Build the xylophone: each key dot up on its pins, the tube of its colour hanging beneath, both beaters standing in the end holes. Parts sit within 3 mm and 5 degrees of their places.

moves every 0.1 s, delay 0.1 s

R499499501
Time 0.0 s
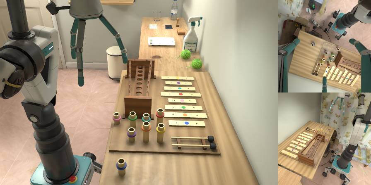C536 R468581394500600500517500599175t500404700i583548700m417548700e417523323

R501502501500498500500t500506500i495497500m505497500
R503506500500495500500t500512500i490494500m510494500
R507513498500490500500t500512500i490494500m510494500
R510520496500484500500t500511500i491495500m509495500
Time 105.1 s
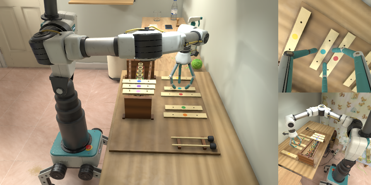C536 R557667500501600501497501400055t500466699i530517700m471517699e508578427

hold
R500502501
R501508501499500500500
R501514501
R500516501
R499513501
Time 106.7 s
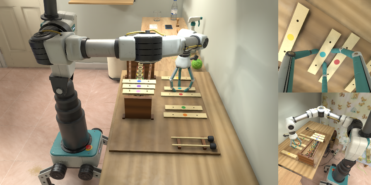C536 R557673500500600500498500400048t500470699i526515699m473516699e508581428

hold
Rt500508498m508495498
R499499500t500508499i497494500m503495500
R499497500m502494500
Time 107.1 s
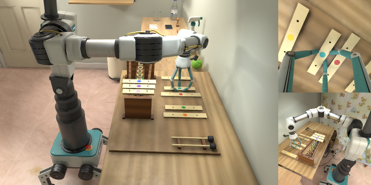C536 R557673500500600500498500400036t500472698i519513698m481513698e508581428

R499490500i498493499
R499480500
R497464500
R494452500i499493499m501493499
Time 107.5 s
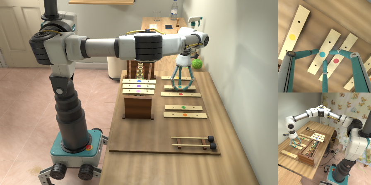C536 R557668500500600500498500400036t500472699i519512698m481513699e508578427

R488443499
R481440496e491466488
R471443493
R462448489500501501500i500493499m500494499
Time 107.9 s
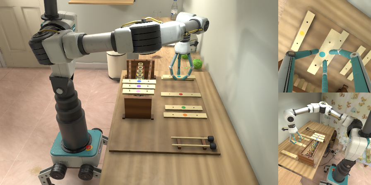C536 R552648498501600500498500400036t500471699i519512698m480512698e505567423

R452458487
R447467484i495496498m506496498
R442477482
R440484481
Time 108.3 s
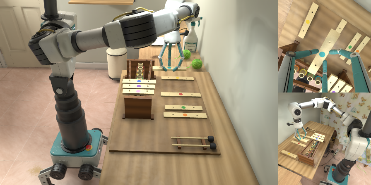C536 R537637494501600500497500400036t500472699i519512698m481512698e500560414

R438491480e480491465
R438496480m503494499e480493467
R440501481e481496469
R445506483e484500474
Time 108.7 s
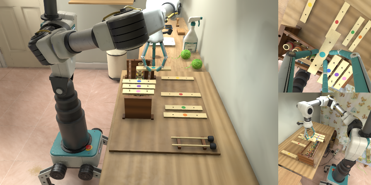C536 R516634486501600500497500400035t500472699i518513698m482513698e493556402

R457509487i497494499
R470510491
R483507496
hold
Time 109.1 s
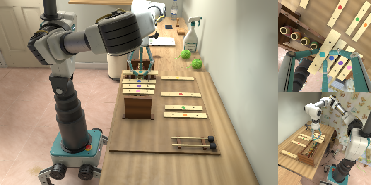C536 R502638481500600500497500400035t500472699i518513698m482512698e489556394

R497500501500500501500
Ri498493499m502494499
hold
hold
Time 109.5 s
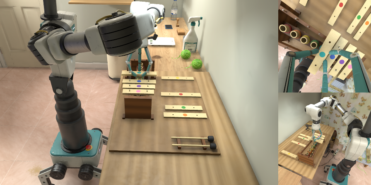C536 R501638481499600500497500400035t500472699i518512698m482512698e489557394

hold
R500499500501500500500
R500500500502499500500
R500501500503499500500
R499504501
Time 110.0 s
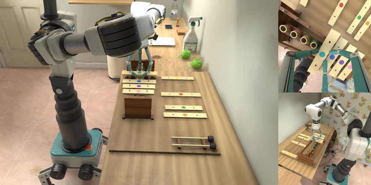C536 R502638481499600502498502400035t500472699i518512698m482512698e488558393

R499506501m501493499
R499509501
R499511501
R499508501i496496498m504496498
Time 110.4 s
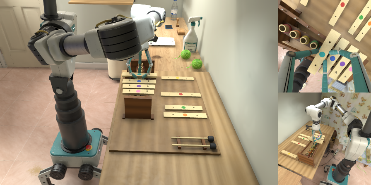C536 R502641481499600503498503400035t500471699i518512698m482512698e488559392

hold
hold
hold
R499498501t500506498i498496499m503497499
R499497501t500502500i499499500m501499500
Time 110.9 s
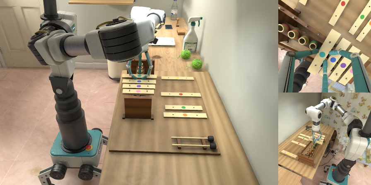C536 R502642481499600503498503400034t500472699i517513698m482512698e489560392

R499496501t500499500i501500500m499500500
R499494501t500499500i501501500m498500500
R500488501t500498500i502501500m498501500
R503481499t500498500i503501500m497501500
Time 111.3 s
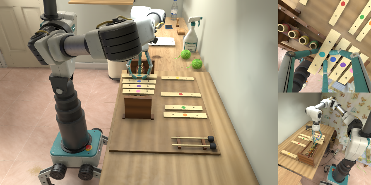C536 R502641481499600503498503400037t500470699i518514698m481513698e489559392

R517479494t500494500i507503500m493503500
R532482487t500496500i508503501m492503501e493497493
R547492480499500500500t500498500i507503501m493503501
R556501476i505501501m496501501
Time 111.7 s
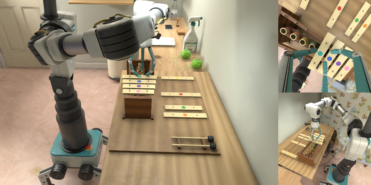C536 R509635478499600503498503400051t500465699i526516698m474516698e487558390

R560511474499500499500m497501501
R561517474
R559523474499500499500m499500500
R557528475498501499500e510517506
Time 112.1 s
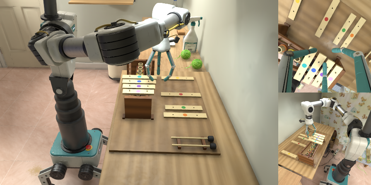C536 R527638471499600503498503400055t500465699i529517699m471517700e488562390

R553534477
R549540479498500498500
R541546483
R532549486
